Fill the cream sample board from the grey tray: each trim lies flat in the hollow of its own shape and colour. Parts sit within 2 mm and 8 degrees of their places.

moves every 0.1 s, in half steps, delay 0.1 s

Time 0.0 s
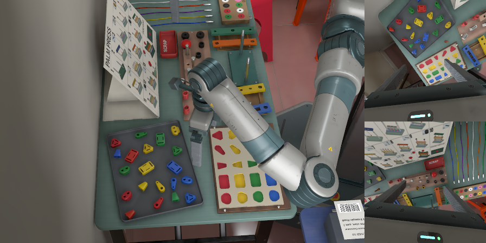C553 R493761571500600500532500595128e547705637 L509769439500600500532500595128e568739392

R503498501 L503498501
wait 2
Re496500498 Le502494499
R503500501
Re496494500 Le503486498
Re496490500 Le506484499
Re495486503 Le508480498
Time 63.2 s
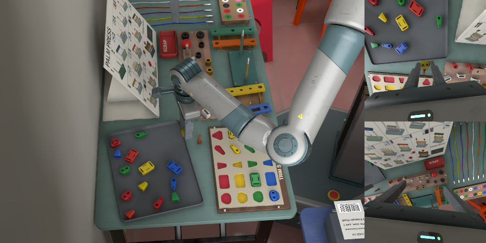C553 R493762571500600500532500595128e542679640 L498807474499600500472500596034e562746422

L596496386499514498500e583396391
L585498399499512498500e566386405
L577498408499510498500
L572496416500510500500e562410439
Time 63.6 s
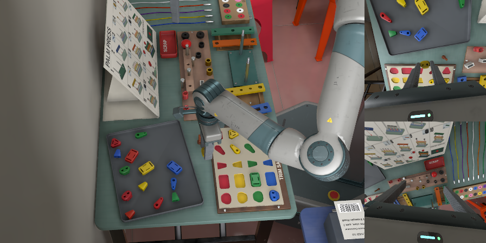C553 R494761571500600500532500595128e542679640 L513807456499600500479500598034e576730403

L571496418500510500500e583452460
L569496419498510501500e605494478
L575500414497510499500e619516490
L581506404497510499500e624508492
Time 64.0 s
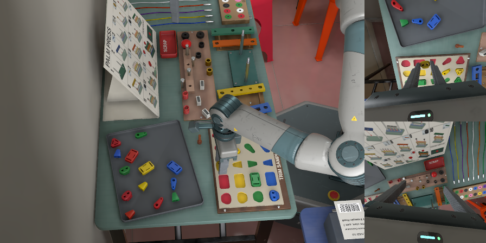C553 R493762571500600500532500595128e542679640 L523807443499600501485499599034e589719395

L581514404497510499500
L569522415497508499500
L553530435497506499500
L533534461
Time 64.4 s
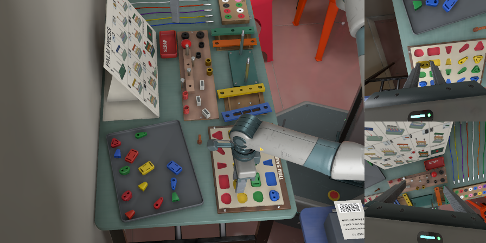C553 R494761571500600500532500595128e542679640 L535810428500600500490500600034e608720393

L519536480
L508532493500502500500
L503526498
hold
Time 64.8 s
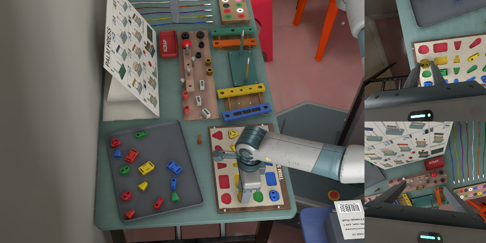C553 R493762571500600500532500595128e542679640 L538815425500600500491500600034e613720394

L503506501
hold
hold
hold
L501500502
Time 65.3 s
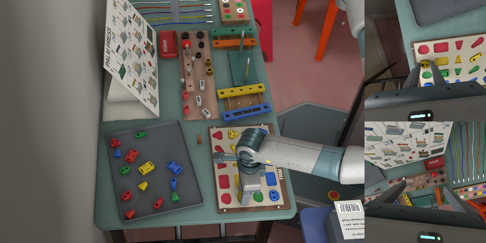C553 R493761571500600500532500595128e542679640 L538817424500600500492500600034e613721394

L502502503499500503500
L502506503
L502508503
L501508502
L502506499
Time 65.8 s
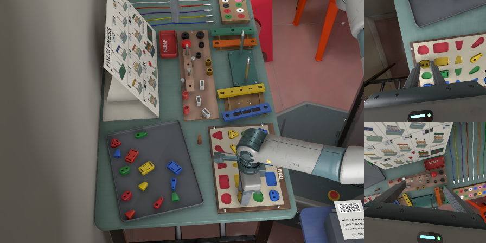C553 R493761571500600500532500595128e542679640 L538818425499600500492500600034e613722395

L502504499
L503502501500500500510
L503498501500500500505
hold
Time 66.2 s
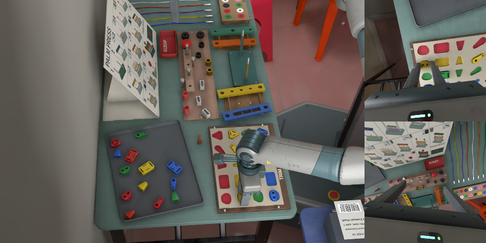C553 R493761571500600500532500595128e542679640 L538819425499600500492500600043e613723395

L501498502
hold
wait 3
L503484501
L503472501
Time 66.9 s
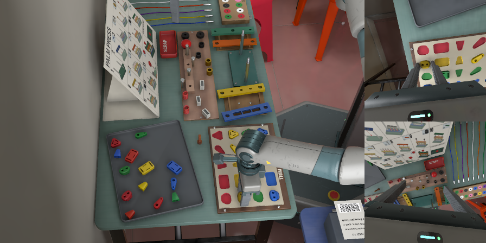C553 R493761571500600500532500595128e542679640 L538819425499600500492500600039e613723395

L498464501
L491464500500496500500
L463470503500490500500
L430478503500480500495
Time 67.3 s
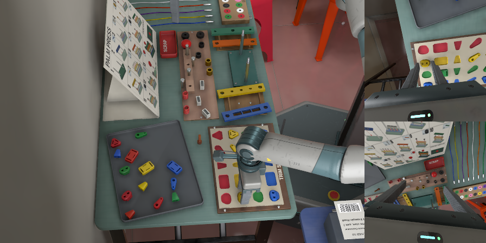C553 R493761571500600500532500595128e542679640 L537815425499600500491500600039e613721394

L396486504500472500500
L374492505500468500500e374508509
L365494505500466500500e367510518
L365494505498464501500
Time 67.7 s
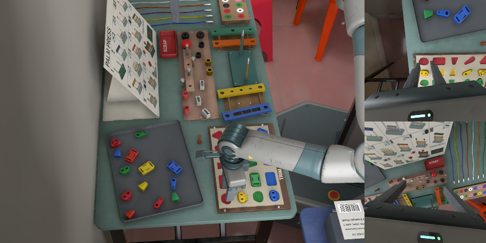C553 R493761571500600500532500595128e542679640 L523813425499600500479500598034e600723395

L367494504498464501500
L368494506499464503500
L368496506501464502500
L362496507501464502500e390570581
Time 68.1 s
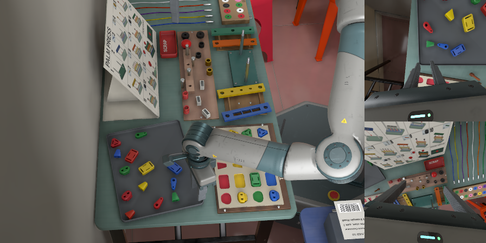C553 R493762571500600500532500595128e542679640 L502813426500600499460501592034e581727400

L354494507499464503500e383578601
L349496510499462503500e373572616
L347498511498460501500e359546621
L356502510498462501500e357518618
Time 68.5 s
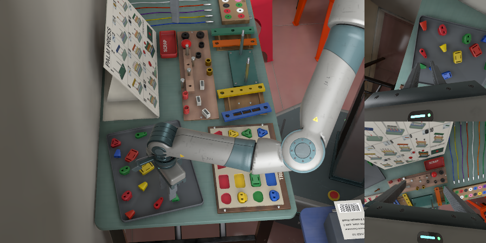C553 R493761571500600500532500595128e542679640 L479813426500600500442500581034e563738414

L371506508498466501500
L398510507498474501500
L429514504498482504500
L458516503498490504500
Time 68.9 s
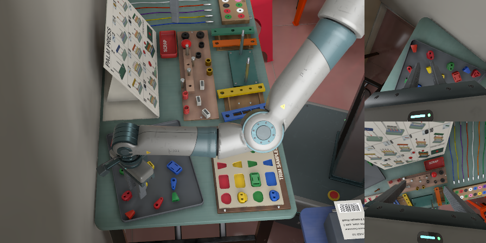C553 R493762571500600500532500595128e542679640 L457814427501600500427501568034e542739431

L480516502
L494512501
L500506500498498501500
hold
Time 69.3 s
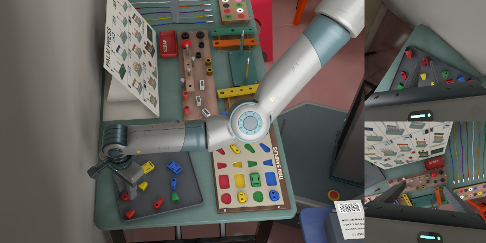C553 R493761571500600500532500595128e542679640 L452817428500600499424500565034e536738436

L503500501
hold
hold
hold
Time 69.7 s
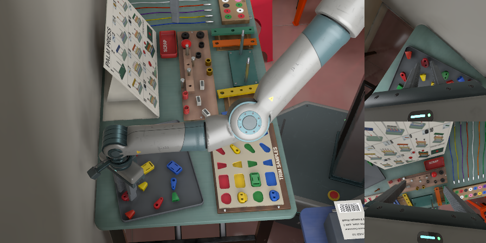C553 R493761571500600500532500595128e542679640 L451817428500600499424500565034e536738437

L504502502502498499500
L504508502502496499500
L504512502
L504512502
hold
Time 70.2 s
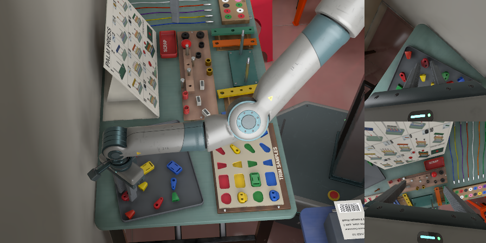C553 R493761571500600500532500595128e542679640 L452819428500600500423500563034e536738438

hold
hold
L503496501500500500489
hold
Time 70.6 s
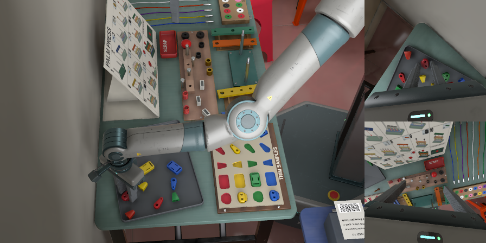C553 R493761571500600500532500595128e542679640 L452820428500600500423500563034e535738438

L503496501
hold
L503496501500500500496
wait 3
L503480501
L503462501
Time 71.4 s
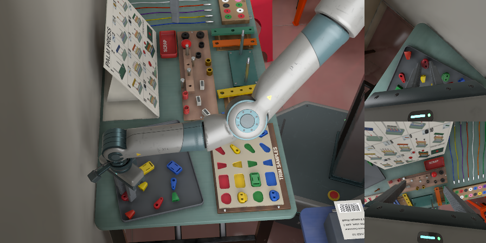C553 R493761571500600500532500595128e542679640 L452820428501600500423501563026e535738438

L505452502499502503500
L514454501500508500500
L534464499500526500500
L558472497500550500500
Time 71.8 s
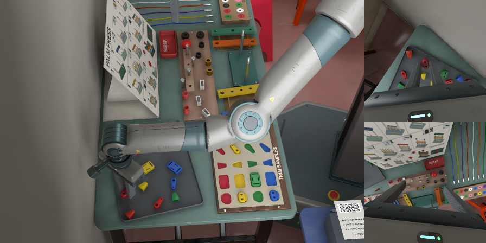C553 R493761571500600500532500595128e542679640 L452815428500600499423500564026e537738436

L586482493500576500500
L607490494502596499500
L621494494502608499500
L626498495502614499500
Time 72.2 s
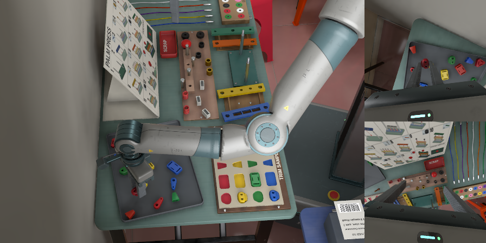C553 R493762571500600500532500595128e542679640 L463811427499600499450501586026e549738424

L628498494501616497500
L630498493501618497500
L630498493501618497500
L627496493501616497500e575404418
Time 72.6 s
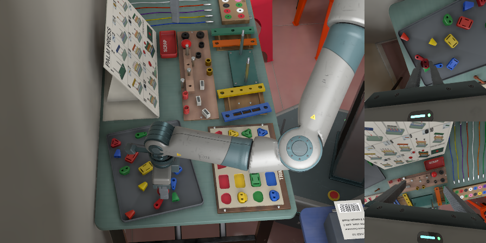C553 R493761571500600500532500595128e542679640 L482811425499600499510501599026e566732409

L622496495502612499500e547364421
L616496494502606499500e511324430
L608498496501600497500e467292450
L604500496501594497500e431288479
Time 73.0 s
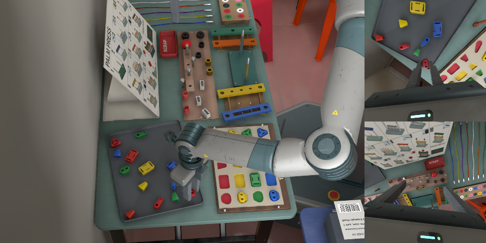C553 R494761571500600500532500595128e542679640 L501811424499600499566502575026e576712395

L601502496501588497500e416310506
L595504492501582497500e423356518
L586510493502572499500e449410520
L564514496502556499500
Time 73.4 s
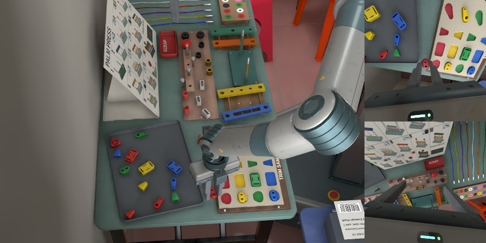C553 R493762571500600500532500595128e542679640 L517812423499600499594501533026e564680393

L545516498502538499500
L527516499
L513514499500510500500
L507510501
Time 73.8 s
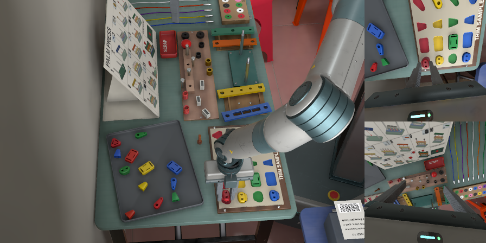C553 R494761571500600500532500595128e542679640 L525815423500600500600500508026e561676395

L503506501
hold
hold
hold
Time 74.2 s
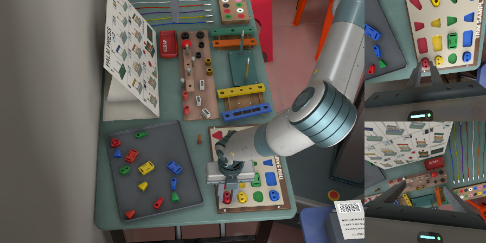C553 R493761571500600500532500595128e542679640 L525817423500600500600500506026e563678394

L503502501
L503506501
L503510501
L504510500
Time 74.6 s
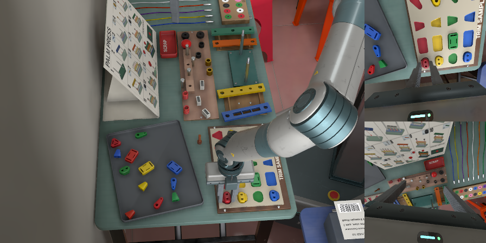C553 R493762571500600500532500595128e542679640 L525818423500600500600500506026e564679394

hold
L503500501500500500510
L503498501500500500505
hold
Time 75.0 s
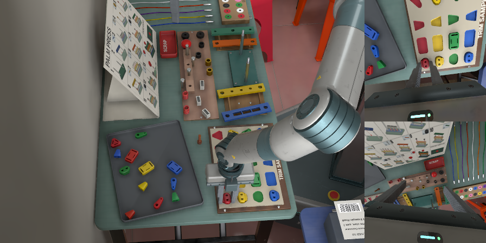C553 R493761571500600500532500595128e542679640 L525819423500600500600500506028e565682393

hold
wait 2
L503484501
L503470501
L498462501
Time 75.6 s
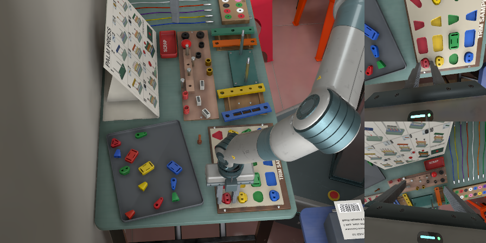C553 R493761571500600500532500595128e542679640 L525819422500600500600500506032e565682393

L490462503500502500500
L465472508500508500500
L441478513500516500497
L421486515500520500500
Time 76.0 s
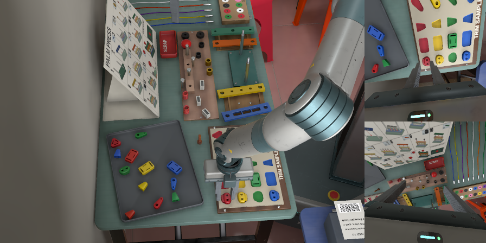C553 R493762571500600500532500595128e542679640 L523814423500600500600500505032e560674395

L414490514500522500500
L413494517500522500500e574692502
L412496520500524500500e540682526
L404498525498526501500e507676549
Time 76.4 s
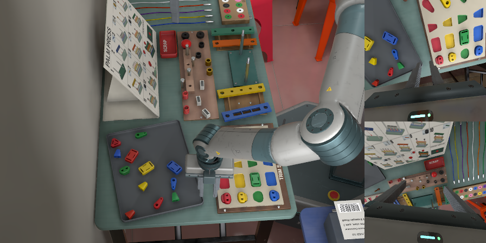C553 R493761571500600500532500595128e542679640 L510812425500600500600500493029e572695392

L390498525498528501500e478668570
L380498527499530503500e452658589
L365498530499534503500e423648612
L357500531498536501500e399632633
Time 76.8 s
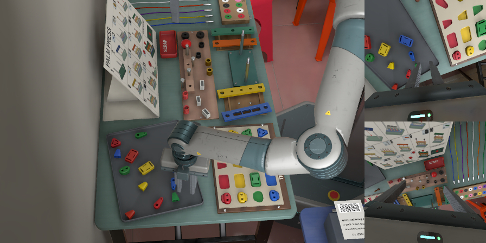C553 R493762571500600500532500595128e542679640 L493812428500600500598500479029e571722401

L359504531498536501500e386594631
L374510530498532501500e386552615
L404512522498526501500
L434514514497518502500
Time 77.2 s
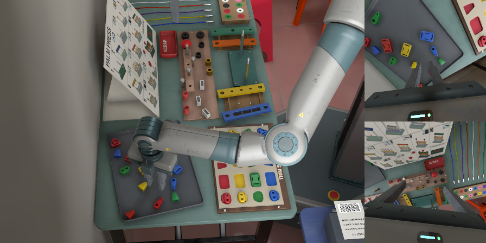C553 R493762571500600500532500595128e542679640 L471813433501600501592500461029e555739420

L464514505
L484514500
L495512498
hold
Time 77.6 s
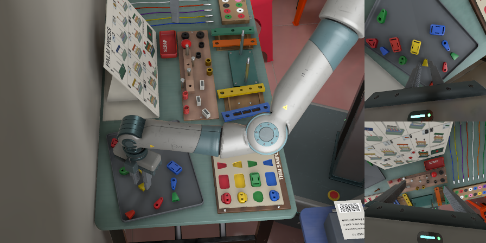C553 R493762571500600500532500595128e542679640 L462816435501600500588499453029e547740428

hold
hold
hold
L503504498500498500500
L503510498502496499500
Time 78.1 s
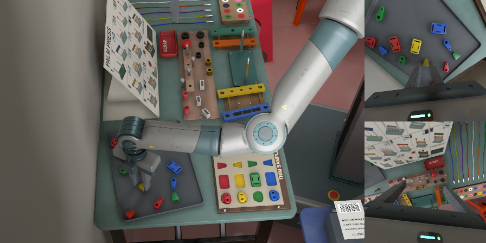C553 R493761571500600500532500595128e542679640 L462817435500600500588500453029e547740428

L503514498
L503512501
L503508501
hold
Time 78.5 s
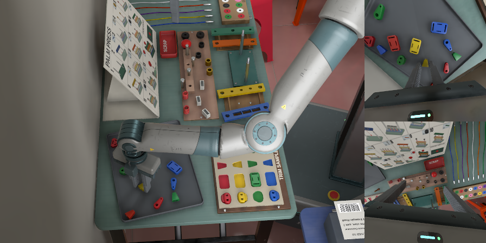C553 R493762571500600500532500595128e542679640 L462819434501600501589500455029e546741429

hold
hold
L501496502500500500489
hold
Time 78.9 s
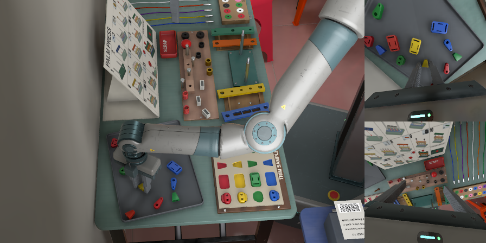C553 R493761571500600500532500595128e542679640 L462820434501600501589500455029e546741429

hold
hold
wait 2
L503480501
L503464501
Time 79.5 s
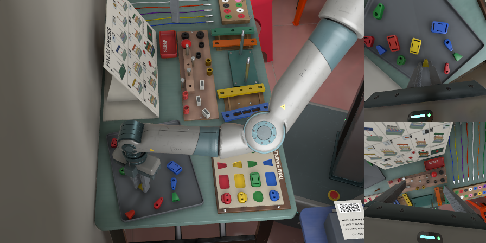C553 R493761571500600500532500595128e542679640 L462820434501600501589500455021e546741429

L505454502499498503500
L513454502500492500500
L534462508500474500500
L556472514500452500500
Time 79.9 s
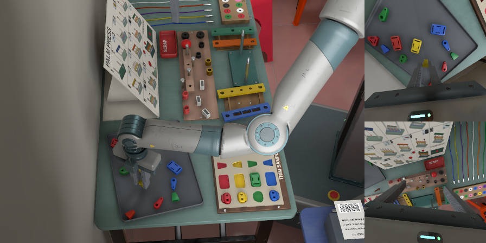C553 R493761571500600500532500595128e542679640 L462814434500600500590500457021e547740427

L589484523500426500500
L610492527500408500500e593544473
L623494531502394499500e604552480
L629496533502390499500e607560494
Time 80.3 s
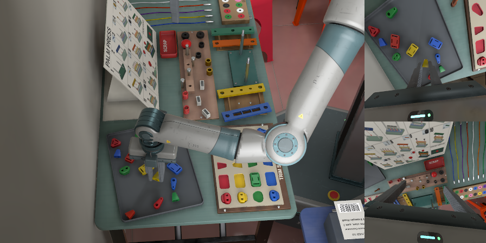C553 R493762571500600500532500595128e542679640 L475811438499600500600501495021e558743421

L631498532501386497500
L632498531501386497500e609552505
L632498531499386498500e605534495
L632498531499386498500e604516485
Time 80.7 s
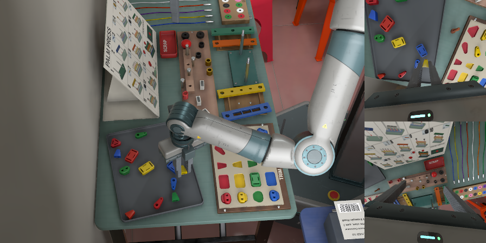C553 R493761571500600500532500595128e542679640 L496811443499600501584501554021e576752420

L631500532501386497500e601504480
L631500532502386499500e600496478
L629502533502388499500e597492477
L624502533502392499500e599502492
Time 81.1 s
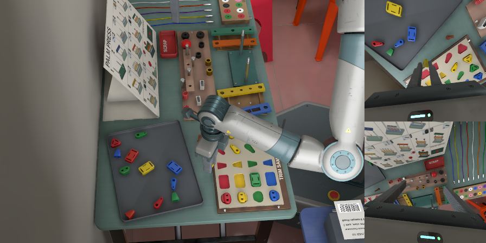C553 R493761571500600500532500595128e542679640 L516811448499600500537501593021e594754417

L611508529501402497500e588500496
L594512525501418497500e578506508
L570518518499440498500e559510515
L546520513500460500500
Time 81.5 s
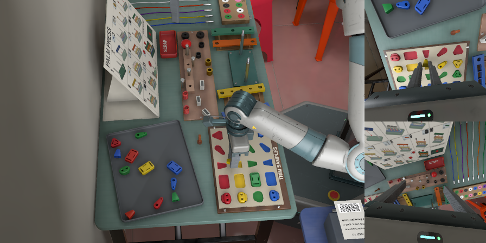C553 R494761571500600500532500595128e542679640 L533813452499600500486500599021e609754416

L527518508500478500500
L514516504
L505512502500496500500
hold
